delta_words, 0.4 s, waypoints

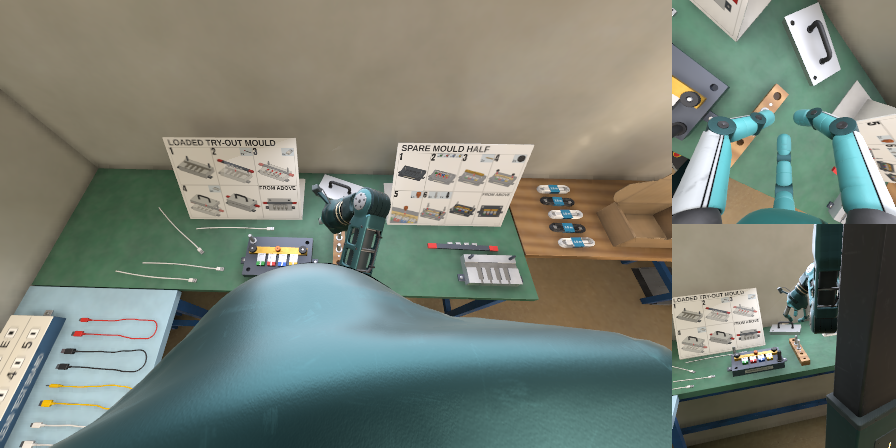R 13 695 385, 2 90 43, 98 -11 18, 28, tips 0 -22 152, 19 11 153, -19 11 152. Base. Camera 861, 0 89 46, 100 0 0

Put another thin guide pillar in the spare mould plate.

R left 1 down 82 near 3 tipnear 26 cw 1 tipleft 1 open 1t500499499i499500499m500500500 B500500500
